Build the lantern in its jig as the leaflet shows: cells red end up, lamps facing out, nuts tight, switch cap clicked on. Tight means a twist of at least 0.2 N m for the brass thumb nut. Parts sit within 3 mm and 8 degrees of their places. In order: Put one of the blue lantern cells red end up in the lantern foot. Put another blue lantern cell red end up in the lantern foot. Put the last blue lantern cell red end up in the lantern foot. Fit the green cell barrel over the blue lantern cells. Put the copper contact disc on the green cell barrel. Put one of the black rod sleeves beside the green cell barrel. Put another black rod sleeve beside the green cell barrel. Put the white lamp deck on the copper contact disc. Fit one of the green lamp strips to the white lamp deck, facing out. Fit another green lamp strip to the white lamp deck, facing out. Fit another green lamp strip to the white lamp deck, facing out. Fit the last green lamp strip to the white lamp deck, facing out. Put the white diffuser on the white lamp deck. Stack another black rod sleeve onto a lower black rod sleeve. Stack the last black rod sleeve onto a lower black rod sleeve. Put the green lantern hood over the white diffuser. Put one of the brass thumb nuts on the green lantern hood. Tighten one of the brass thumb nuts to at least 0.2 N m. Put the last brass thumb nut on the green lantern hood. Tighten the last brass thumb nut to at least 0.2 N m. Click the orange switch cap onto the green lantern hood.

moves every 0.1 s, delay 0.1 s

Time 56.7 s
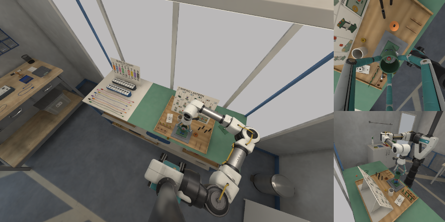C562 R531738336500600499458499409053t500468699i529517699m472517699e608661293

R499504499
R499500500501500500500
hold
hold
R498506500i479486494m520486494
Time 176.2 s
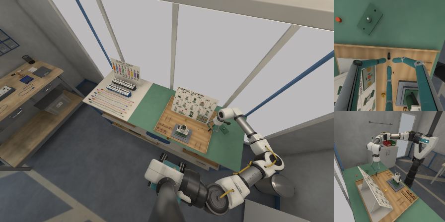C562 R601756343500600500422500437022t500482699i515509699m485508699e629668260

hold
R498503500
hold
hold
hold
R498504499
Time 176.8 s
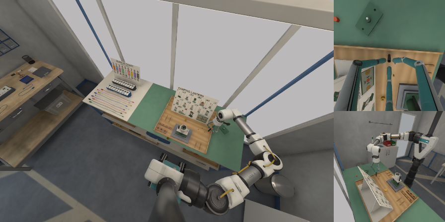C562 R601758343500600500423500437022t500482699i515509699m485508699e629669260

R498509499501500500500
R498514499
R499514500
R499512500
R499509500
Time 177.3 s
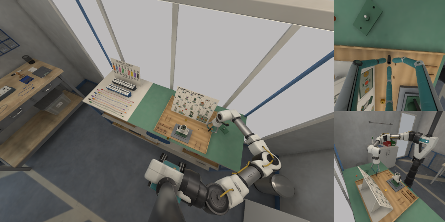C562 R601763343500600500423500437022t500482699i515509699m485508699e629671260

hold
hold
hold
Rt500502500i498499500m502499500
Rt500505500i496498500m504498500
hold
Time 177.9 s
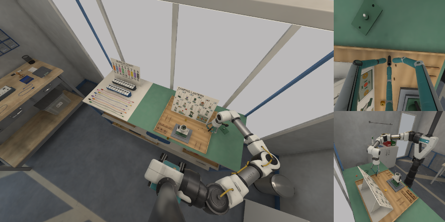C562 R601765343500600500423500437018t500485699i513508699m486507699e628672260

Rt500505500i496498500m504498500
Rt500505500i496498500m504498500
Ri496498500
Rt500501500i499499500m501500500
Rt500504498i494496497m506496497
